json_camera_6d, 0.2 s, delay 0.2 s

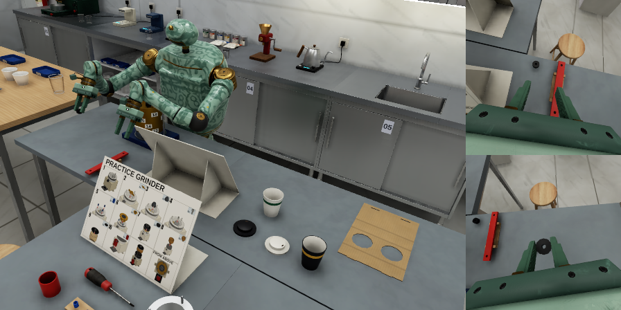R -741 -220 1730, -29 96 -7, -92 -25 31, 28. L -483 -93 1564, -36 93 -1, -84 -32 45, 50. Base. Camera 939, 5 -85 -52
{"right": {"position": [-0.741, -0.220, 1.730], "rotation": [-0.277, -0.148, -0.950, -0.917, -0.254, 0.307], "gripper": 0.028}, "left": {"position": [-0.483, -0.093, 1.564], "rotation": [-0.414, -0.166, -0.895, -0.836, -0.319, 0.446], "gripper": 0.050}, "base": [0.000, 0.000, 0.000]}

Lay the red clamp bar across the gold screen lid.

{"right": {"position": [-0.741, -0.220, 1.730], "rotation": [-0.276, -0.148, -0.950, -0.918, -0.253, 0.307], "gripper": 0.018}, "left": {"position": [-0.563, -0.035, 1.574], "rotation": [-0.404, -0.180, -0.897, -0.836, -0.326, 0.442], "gripper": 0.050}, "base": [0.000, 0.000, 0.000]}
